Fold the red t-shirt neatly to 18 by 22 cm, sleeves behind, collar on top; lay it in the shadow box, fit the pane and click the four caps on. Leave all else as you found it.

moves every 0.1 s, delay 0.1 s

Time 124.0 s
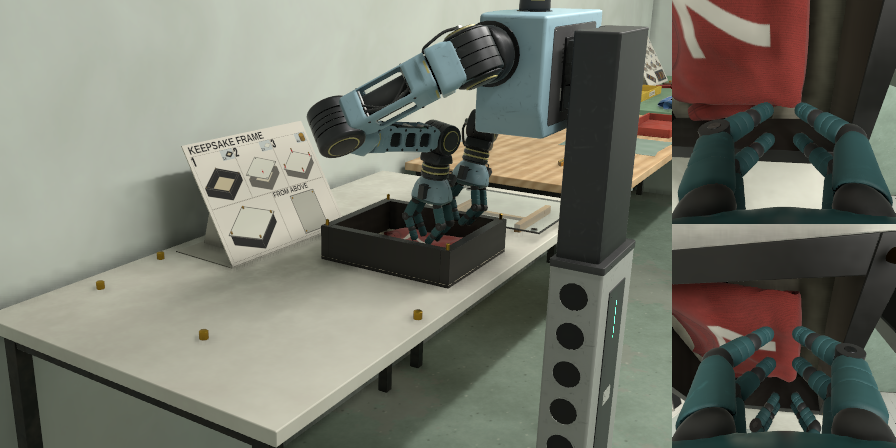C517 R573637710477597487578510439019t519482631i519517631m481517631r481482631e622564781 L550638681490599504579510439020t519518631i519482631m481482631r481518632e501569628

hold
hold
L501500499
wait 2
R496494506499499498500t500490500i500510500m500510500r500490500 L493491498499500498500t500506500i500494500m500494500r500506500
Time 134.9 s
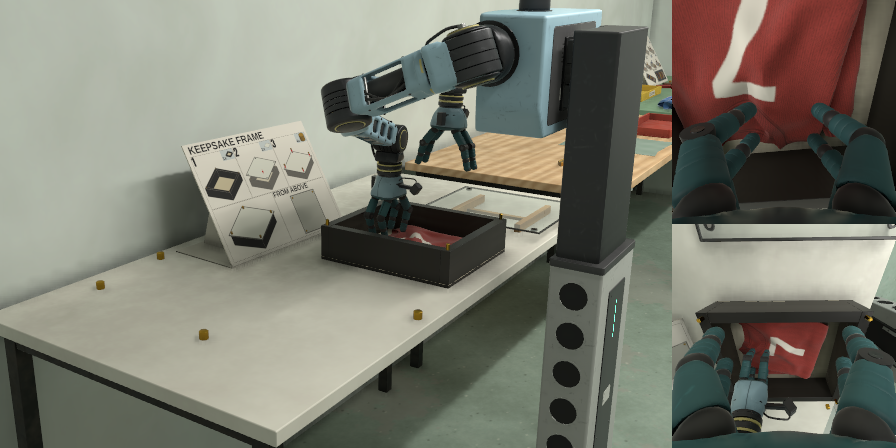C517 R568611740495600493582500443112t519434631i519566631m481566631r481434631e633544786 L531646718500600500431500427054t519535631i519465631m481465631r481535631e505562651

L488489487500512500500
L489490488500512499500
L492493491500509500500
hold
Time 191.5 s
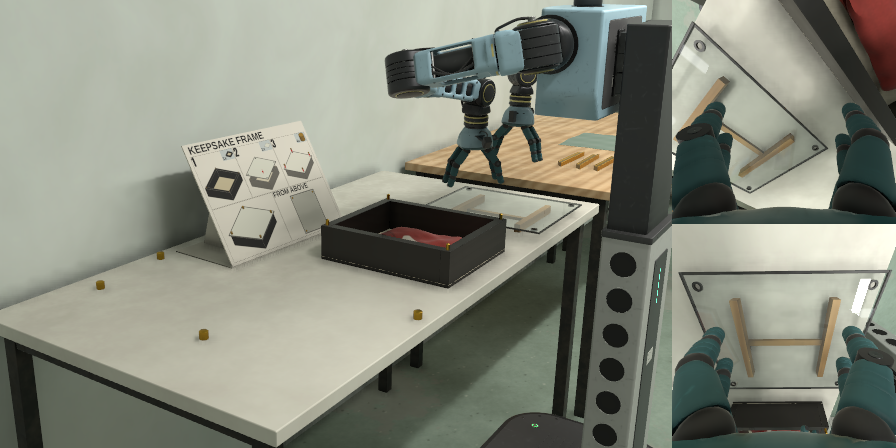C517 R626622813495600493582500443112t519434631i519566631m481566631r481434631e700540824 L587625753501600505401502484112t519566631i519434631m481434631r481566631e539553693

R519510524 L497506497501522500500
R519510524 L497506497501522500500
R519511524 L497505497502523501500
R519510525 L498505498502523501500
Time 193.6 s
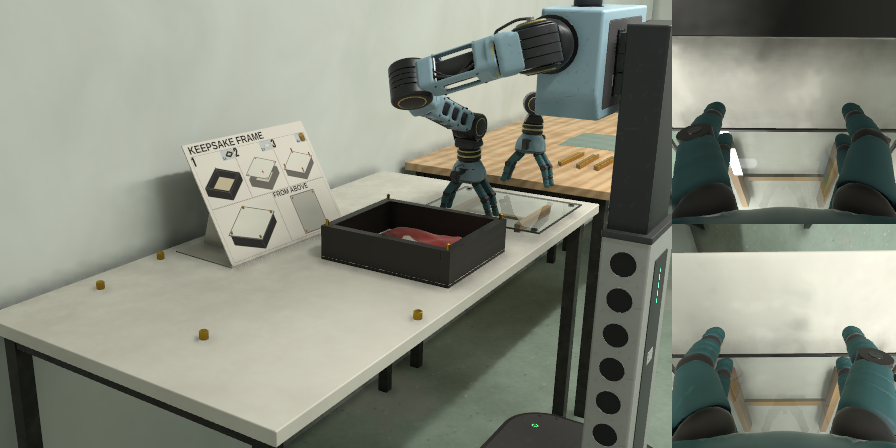C517 R640645832495600493582500443112t519434631i519566631m481566631r481434631e701542824 L585645752505600507418500557112t519566631i519434631m481434631r481566631e541558693

hold
R500499498
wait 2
R499504498 L500505499
R499509498 L500510500
R499514498500499499500 L500515500
R499516498 L500516500
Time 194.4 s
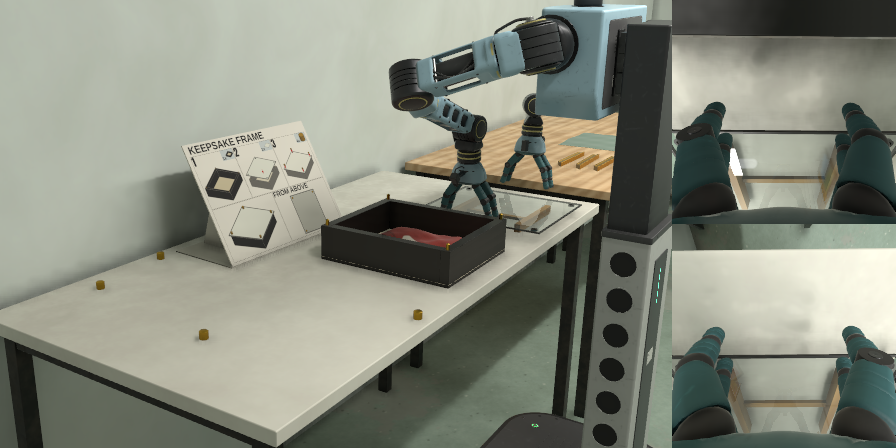C517 R639647832495600493582500443112t519434631i519566631m481566631r481434631e699543824 L585648753505600507418500557112t519566631i519434631m481434631r481566631e542559693

R499517498 L501517500
R500516498 L501516500
R500513498 L501513500
R500510498 L501510500
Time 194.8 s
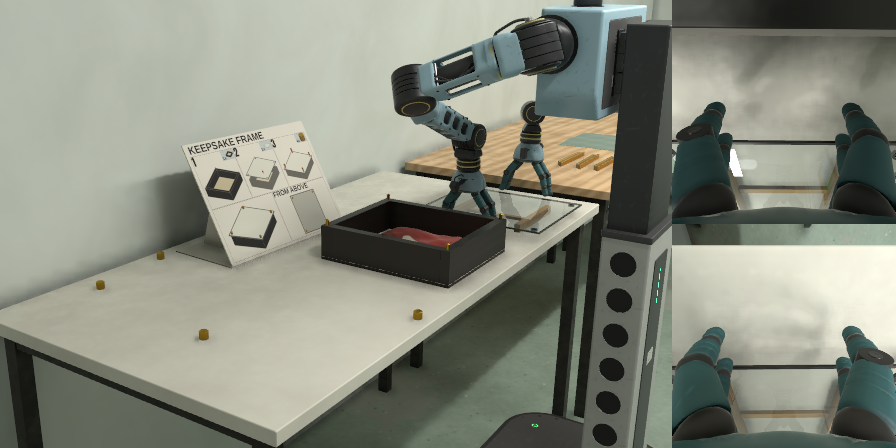C517 R639653832496600493583499444112t519434631i519566631m481566631r481434631e696545826 L585653753505600507418500557112t519566631i519434631m481434631r481566631e543562694

R500507498 L501508499
R500505498 L500506499
R500505498 L500506499
R500505498 L500505499
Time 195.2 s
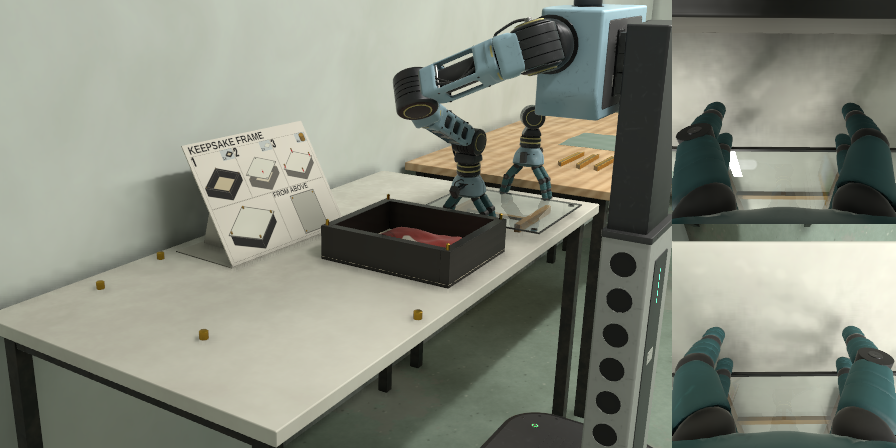C517 R639655831496600493583499444112t519434631i519566631m481566631r481434631e695546826 L585655753505600507418500557112t519566631i519434631m481434631r481566631e544563694

Re495501502 L501504499
hold
hold
hold
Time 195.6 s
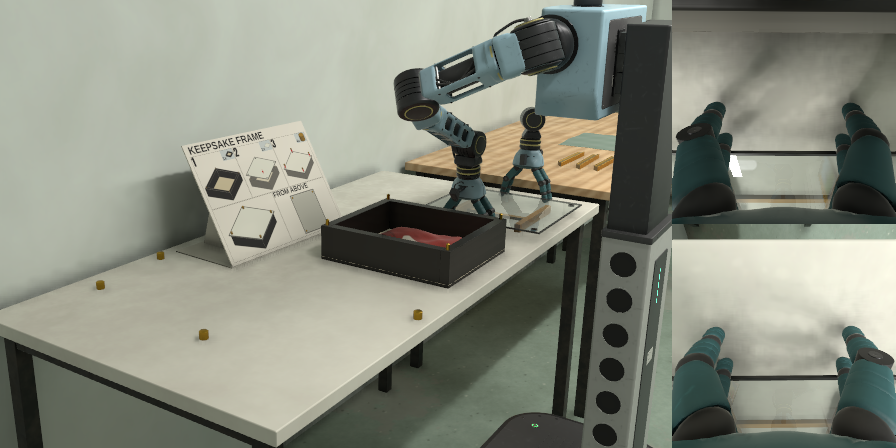C517 R639656831496600493583499444112t519434631i519566631m481566631r481434631e694546826 L585656753505600507418500557112t519566631i519434631m481434631r481566631e544564694

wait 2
R499499498 L500500500
R498499497 L501500502
R497499495 L503500503
R497499494 L504500504
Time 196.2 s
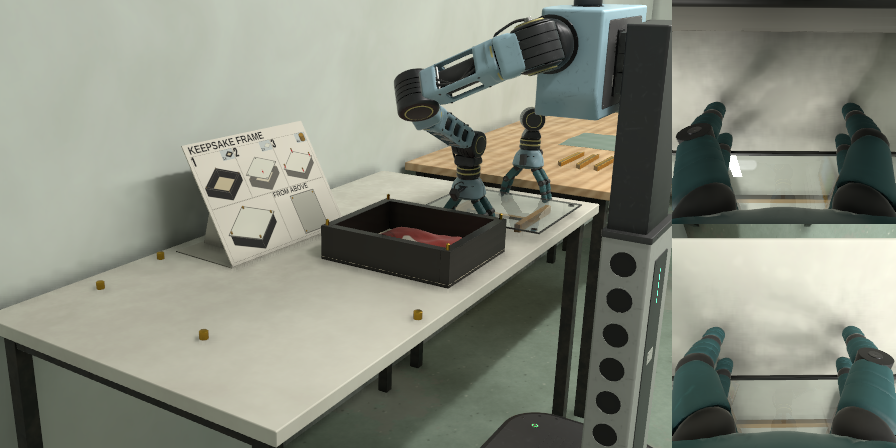C517 R639656831496600493583500444112t519434631i519566631m481566631r481434631e694546826 L585656754505600507418500557112t519566631i519434631m481434631r481566631e545564695

R497499493 L504499504
R496499493 L504499505
R496499493 L504499505
R497499494 L504499504
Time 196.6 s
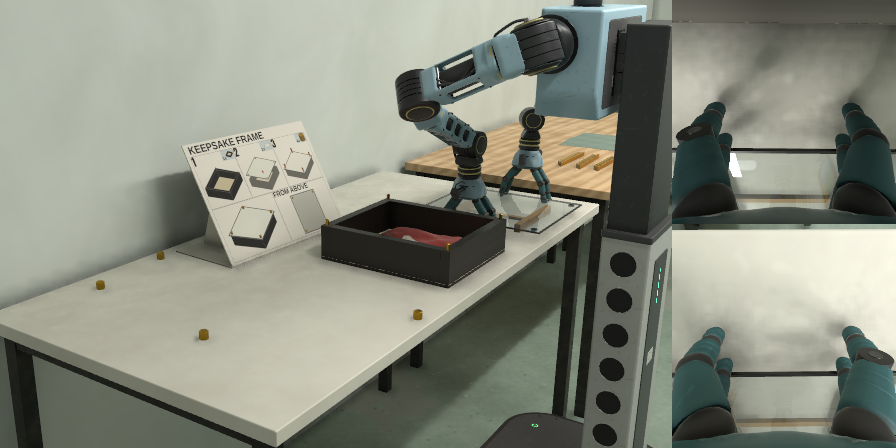C517 R638656830496600493582499443112t519434631i519566631m481566631r481434631e694547827 L586657755505600507418500557112t519566631i519434631m481434631r481566631e545565696

L504499503r500499499
R497499495
L503499502
Rm500499500
R498499495r500500501 Lm500501500
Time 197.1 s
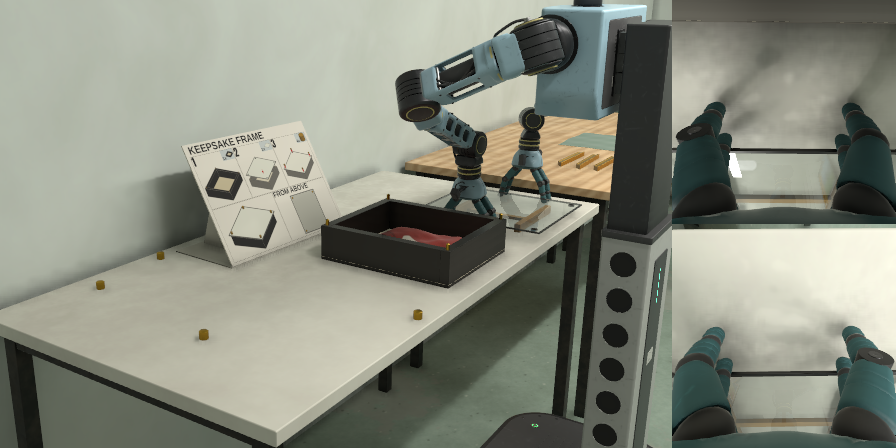C517 R638656830496600493582499443112t519434631i519566631m481566631r481434631e694546827 L586657755505600507418500557112t519566631i519434631m481433631r481566630e545565696

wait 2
L503498503
R497498495 L503497503r500500501
R497497495r500501500 L504496503
R497495495m500501500 L504494503
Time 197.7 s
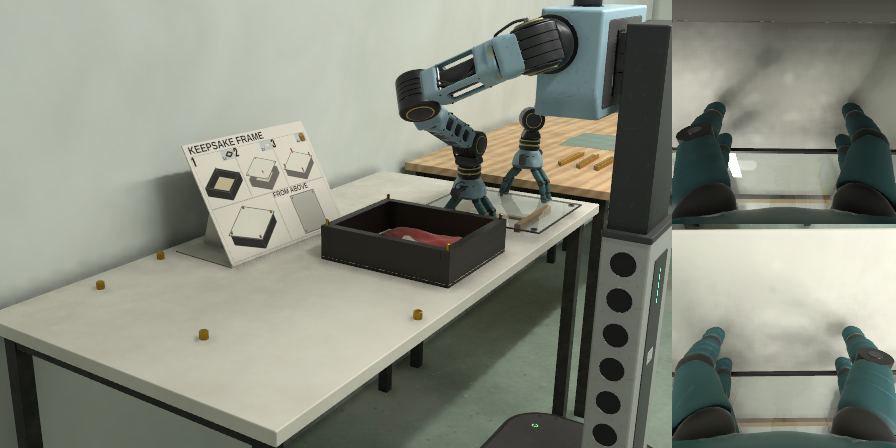C517 R638656830496600493582500443112t519434631i519566631m481565631r481433631e694546826 L586657755505600507418500557112t519566631i519434631m481434631r481566631e545565696

R497494495r500501500 L504493503
R497492494r500501500 L503491503
R497490494 L503490503
R497489494 L503488503
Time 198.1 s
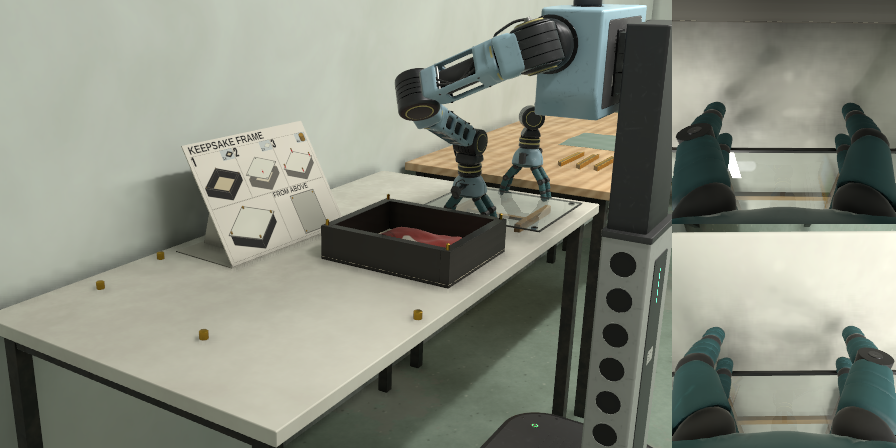C517 R638655830496600493582500443112t519434631i519566631m481566631r481434631e694546826 L586655755505600506418500557112t519566631i519434631m481434631r481566631e545564696

R497488495 L504487503
R497487495 L504486503
R497488494 L503487503m500500501r500501500
hold
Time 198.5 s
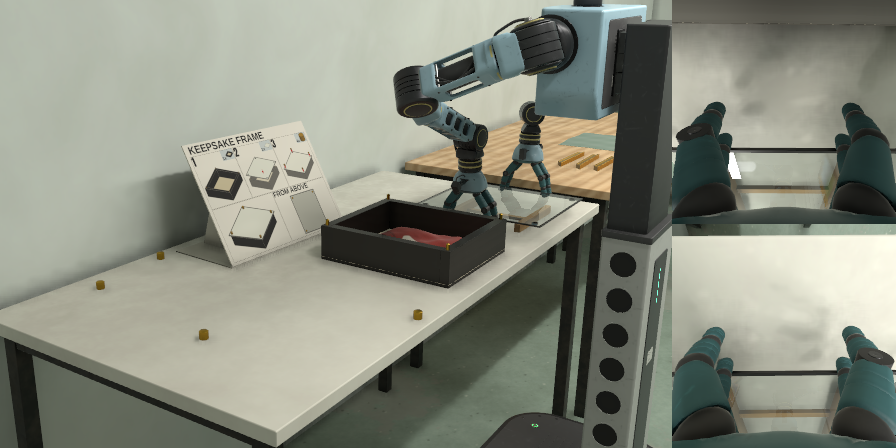C517 R638651830496600494582500443112t519434631i519566631m481566631r481434631e697544826 L586652755505600507418500557112t519566631i519434631m481434631r481566631e544562695

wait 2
L504497503m500501500
Rm500500499 Lr500500499
hold
R497496494r500500499 L504495502
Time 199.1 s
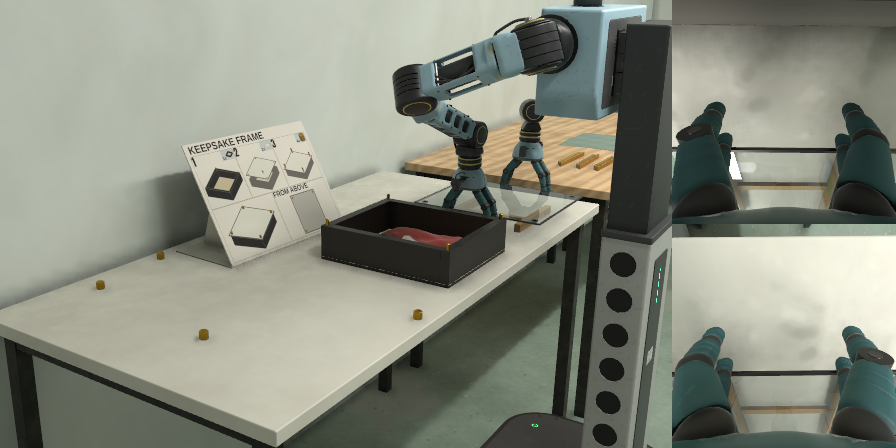C517 R638650830496600494582500443112t519434631i519566631m481566631r481434631e697544825 L586651755505600506418500557112t519566631i519434631m481434631r481566631e544562695

R497492494 L504492502m500501500
R497487494 L504487502
R496482494 L503482502
R496478493 L503477502
